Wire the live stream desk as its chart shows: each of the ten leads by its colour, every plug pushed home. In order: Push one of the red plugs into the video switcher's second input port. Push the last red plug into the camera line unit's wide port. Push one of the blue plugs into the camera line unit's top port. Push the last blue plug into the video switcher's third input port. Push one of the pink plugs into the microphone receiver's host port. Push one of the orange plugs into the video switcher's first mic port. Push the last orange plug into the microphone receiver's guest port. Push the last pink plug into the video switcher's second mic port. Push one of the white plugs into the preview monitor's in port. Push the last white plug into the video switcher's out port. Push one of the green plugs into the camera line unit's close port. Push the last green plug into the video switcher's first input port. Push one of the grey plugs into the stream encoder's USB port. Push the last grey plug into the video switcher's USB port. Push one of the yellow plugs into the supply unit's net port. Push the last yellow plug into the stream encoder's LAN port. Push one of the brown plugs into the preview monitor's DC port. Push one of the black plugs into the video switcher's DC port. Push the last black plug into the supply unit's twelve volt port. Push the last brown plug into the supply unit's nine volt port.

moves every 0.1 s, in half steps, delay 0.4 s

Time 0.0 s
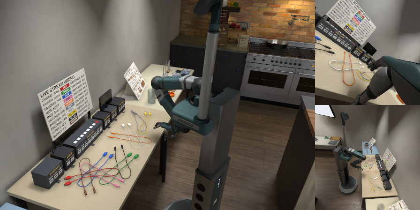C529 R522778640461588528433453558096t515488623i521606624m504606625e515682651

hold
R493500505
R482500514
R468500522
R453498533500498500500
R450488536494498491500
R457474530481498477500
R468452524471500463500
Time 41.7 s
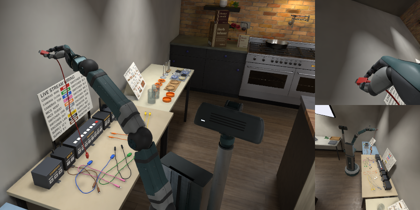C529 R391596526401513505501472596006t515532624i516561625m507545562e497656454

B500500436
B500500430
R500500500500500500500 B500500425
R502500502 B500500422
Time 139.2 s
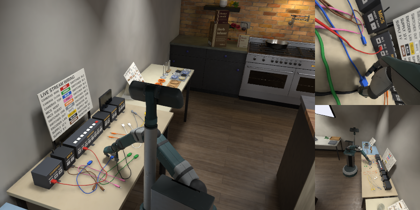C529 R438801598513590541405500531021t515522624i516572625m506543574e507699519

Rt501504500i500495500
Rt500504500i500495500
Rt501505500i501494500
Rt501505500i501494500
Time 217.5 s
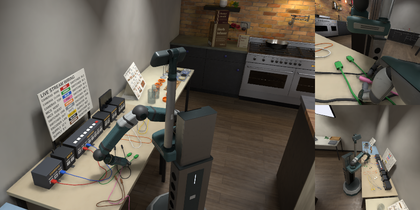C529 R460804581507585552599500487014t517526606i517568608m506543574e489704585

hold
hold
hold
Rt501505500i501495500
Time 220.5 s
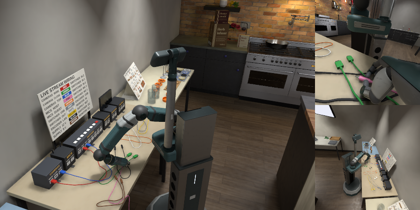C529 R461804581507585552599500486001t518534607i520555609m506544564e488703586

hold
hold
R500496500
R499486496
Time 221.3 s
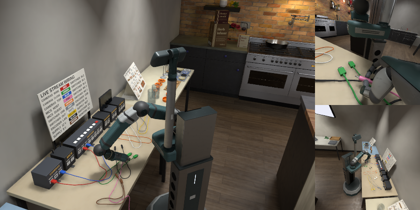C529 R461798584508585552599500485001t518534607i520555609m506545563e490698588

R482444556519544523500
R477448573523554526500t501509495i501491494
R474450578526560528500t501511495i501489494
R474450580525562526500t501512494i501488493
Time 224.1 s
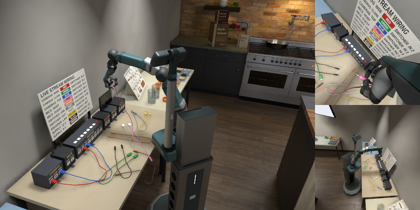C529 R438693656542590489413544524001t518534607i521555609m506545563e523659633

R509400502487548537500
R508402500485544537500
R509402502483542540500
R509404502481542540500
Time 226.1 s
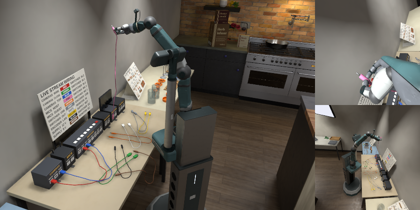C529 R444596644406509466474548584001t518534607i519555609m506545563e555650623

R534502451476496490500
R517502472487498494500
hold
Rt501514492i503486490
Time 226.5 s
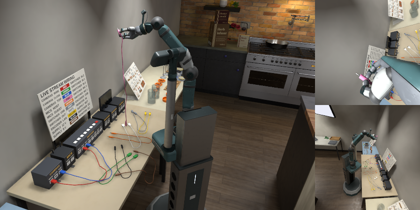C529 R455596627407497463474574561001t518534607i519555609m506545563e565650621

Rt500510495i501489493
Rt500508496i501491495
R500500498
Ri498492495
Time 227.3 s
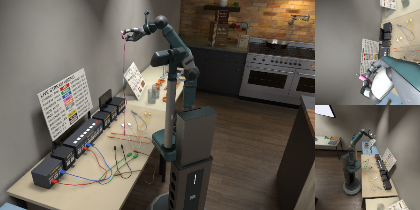C529 R460596620407497462476582552001t517534607i518555609m506545563e566650622

hold
hold
hold
hold
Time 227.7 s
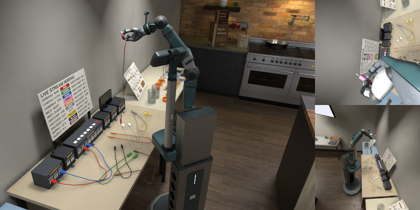C529 R460596620407497462476582552001t517534607i519555609m506545563e566650622

hold
hold
hold
hold
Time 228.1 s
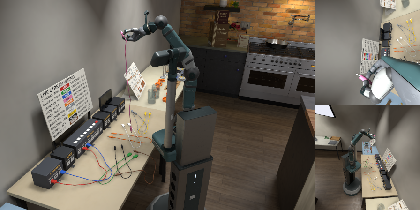C529 R460596620407497462476582552001t517534607i519555609m506545563e566650622

hold
hold
hold
hold
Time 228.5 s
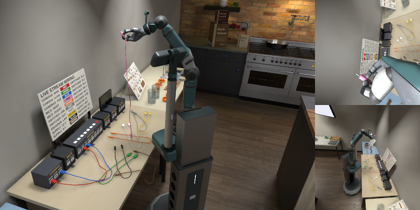C529 R460596620407497462476582552001t517534607i519554609m506545563e566650622

hold
hold
hold
hold
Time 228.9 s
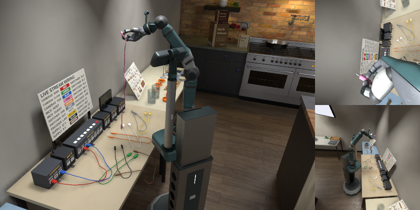C529 R460596620407497462476582552001t517534607i519554609m506545563e566650622

hold
hold
hold
hold
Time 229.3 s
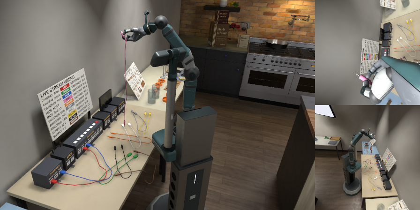C529 R460596620407497462476582552001t517534607i519554609m506545563e566650622

hold
hold
hold
hold
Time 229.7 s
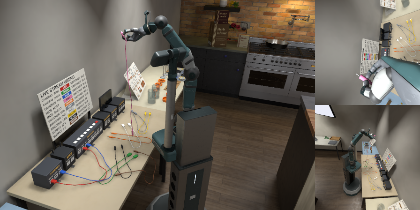C529 R460596620407497462476582552001t517534607i519554609m506545563e566650622

hold
hold
hold
hold
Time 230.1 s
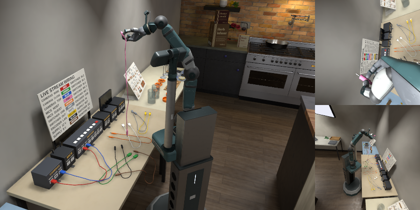C529 R460596620407497462476582552001t517534607i519555609m506545563e566650622

hold
hold
hold
hold
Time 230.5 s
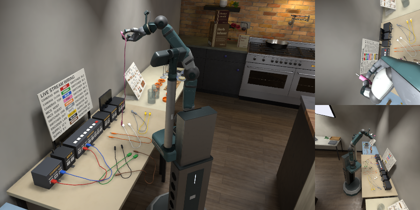C529 R460596620407497462476582552001t517534607i519555609m506545563e566650622

hold
hold
hold
hold
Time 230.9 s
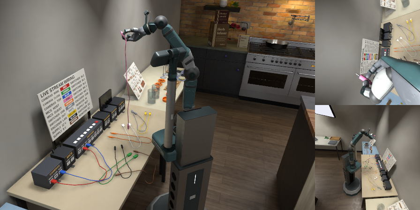C529 R460596620407497462476582552001t517534607i519555609m506545563e566650622

hold
hold
hold
hold
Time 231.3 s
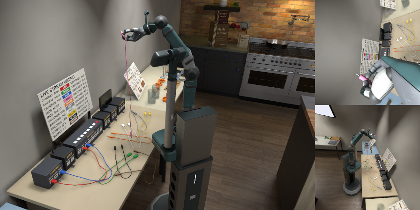C529 R460596620407497462476582552001t517534607i519555609m506545563e566650622

hold
hold
hold
hold
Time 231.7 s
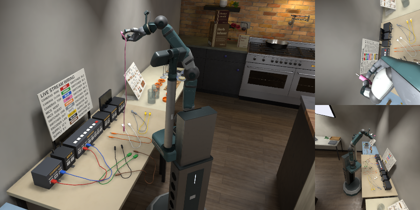C529 R460596620407497462476582552001t517534607i519555609m506545563e566650622

hold
hold
hold
hold
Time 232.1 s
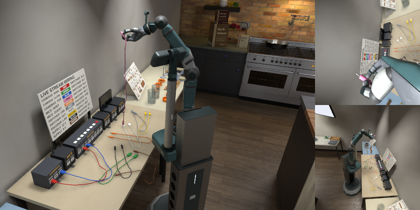C529 R460596620407497462476582552001t517534607i519555609m506545563e566650622

hold
hold
hold
hold
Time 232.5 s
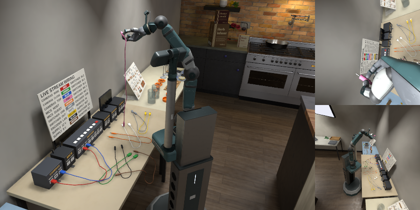C529 R460596620407497462476582552001t517534607i519555609m506545563e566650622

hold
hold
hold
hold
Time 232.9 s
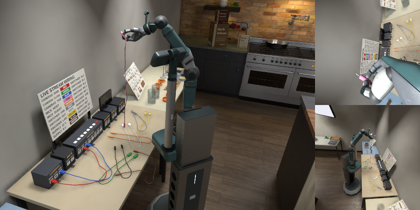C529 R460596620407497462476582552001t517534607i519555609m506545563e566650622

hold
hold
hold
hold
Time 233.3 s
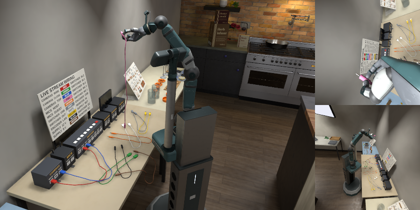C529 R460596620407497462476582552001t517534607i519555609m506545563e566650622

hold
hold
hold
hold
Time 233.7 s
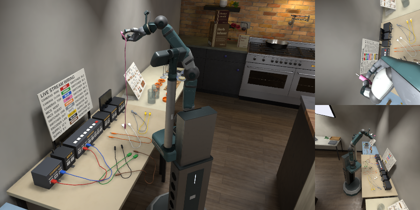C529 R460596620407497462476582552001t517534607i519555609m506545563e566650622

hold
hold
hold
hold
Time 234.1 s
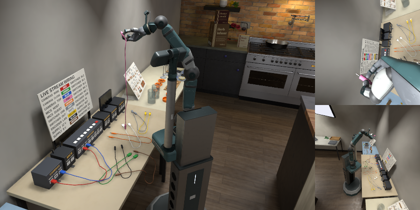C529 R460596620407497462476582552001t517534607i519555609m506545563e566650622

hold
hold
hold
hold
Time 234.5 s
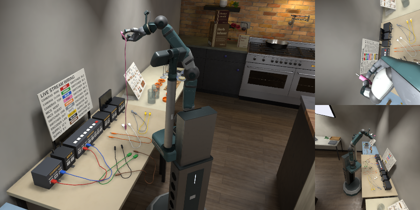C529 R460596620407497462476582552001t517534607i519555609m506545563e566650622

hold
hold
hold
hold
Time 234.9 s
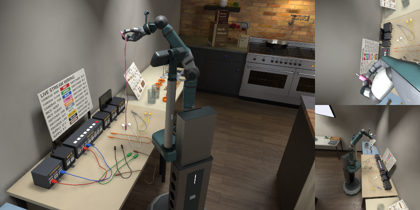C529 R460596620407497462476582552001t517534607i519555609m506545563e566650622

hold
hold
hold
hold
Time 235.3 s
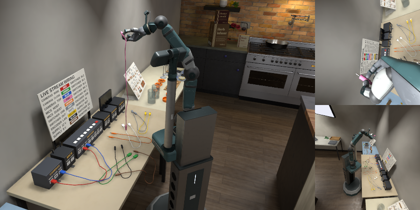C529 R460596620407497462476582552001t517534607i519555609m506545563e566650622

hold
hold
hold
hold
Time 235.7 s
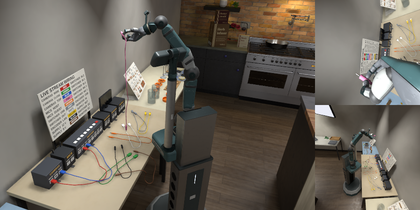C529 R460596620407497462476582552001t517534607i519555609m506545563e566650622

hold
hold
hold
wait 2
R498502502
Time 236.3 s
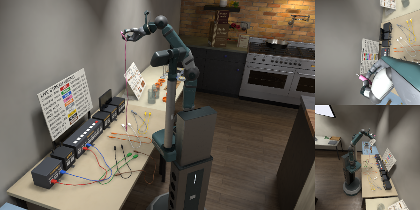C529 R460596620407497462476582552001t517534607i519555609m506545563e566650622

R490516510501502496500
R476536525500506490500
R459560542499512484500
R448580559500514480500
R445588567500516478500t501509495
R447590573500516478500t501511494i502490494
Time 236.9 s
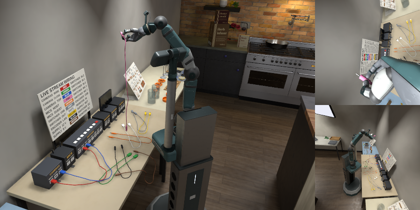C529 R459597621407498463477582552001t517534607i519555609m506545563e566650622

R449590566500514476500t501512493i502488492
R450590550498508476500t502514492i503487491
R449592512498500476500t502515491i503486490
R449594475498490476500t501514492i501487491
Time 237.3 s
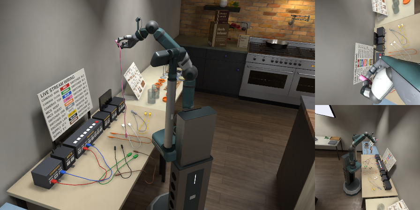C529 R449614632405511472494584553001t517534607i519555609m506545563e562650621

R450596450498484476500t501512493i502488492
R454594437498482476500t501510495i502490494
R461596432500482476500t501512494i502488492
R465600431500482478500t501513493i501487491
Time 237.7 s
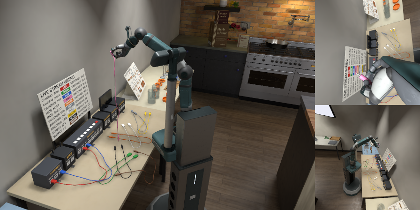C529 R437634641407527476511585552001t517534607i519555609m506545563e555650622

R468602429500482478500t502515492i503485490
R472602428500484478500t502516491i503484489
R478600427500484478500
R482600424502482477500
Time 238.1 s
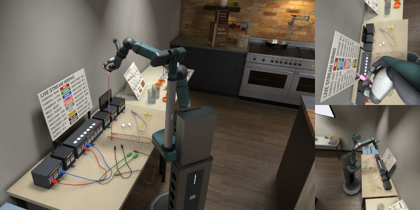C529 R428656629417543465520582553001t517534607i519555609m506545563e547651623

R484600424502482479500
R488602425503482481500
R492604424503482485500
R496604423502484489500
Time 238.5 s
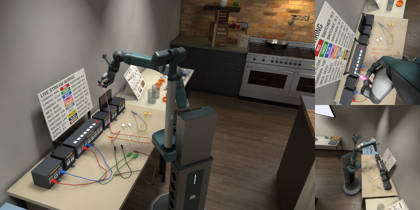C529 R422679614430556456527578556001t517535607i520555609m506545563e539652621

R498602423501484496500
R498602425500484498500
R500602425500484500500
R498602425500484500500
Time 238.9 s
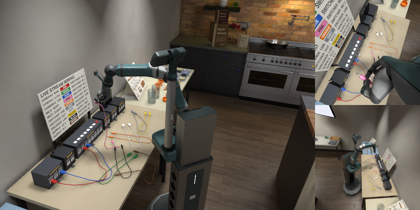C529 R419701598445565449529573562001t517535607i520555609m506545563e531655617

R492604426500484500500
R484604428500486502500
R472604436500488502500
R459604447500492500500
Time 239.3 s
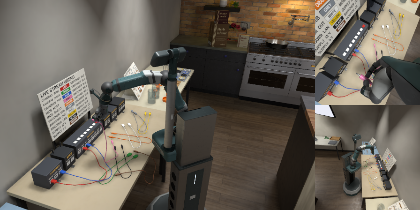C529 R419724581453567443523572565001t517534607i520555609m506545563e525657613

R445604466500496500500
R434604482
R429604499500502502500
R427602510500504502500
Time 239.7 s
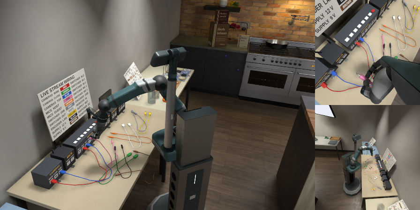C529 R416747566459567439516572568001t517534607i520555609m506545563e515664606

R432594515500506502500
R439586520500506500500
R450572517500506502500
R460562516
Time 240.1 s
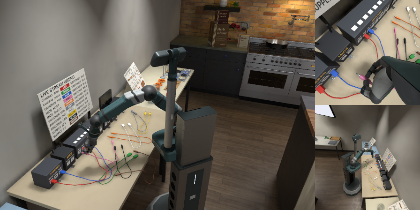C529 R403770561461568438516571569001t517534607i520555609m506545563e499679600

R470546514498504502500
R479530510
R491514506t502514492i502486490
Rt502510495i501489493
